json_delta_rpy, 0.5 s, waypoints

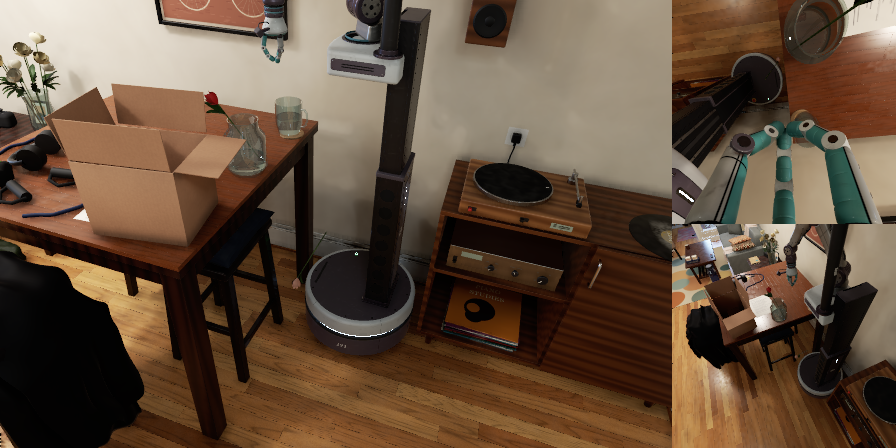R 296 179 1283, 0 0 -100, 80 -60 0, 0, tips 0 -7 124, 9 5 121, -2 1 123. Camera -369 1528 1729, 25 -77 -59, -94 -33 3

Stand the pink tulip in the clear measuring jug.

{"arm": {"position": {"x": 7.1, "y": -121.3, "z": -24.8}, "rotation": {"roll": -0.1, "pitch": 0.9, "yaw": -2.4}, "thumb": {"thumb_x": 0.0, "thumb_y": 8.7, "thumb_z": -4.2}, "index": {"index_x": -1.2, "index_y": -0.8, "index_z": -0.6}, "middle": {"middle_x": 7.3, "middle_y": -3.6, "middle_z": -5.1}}}
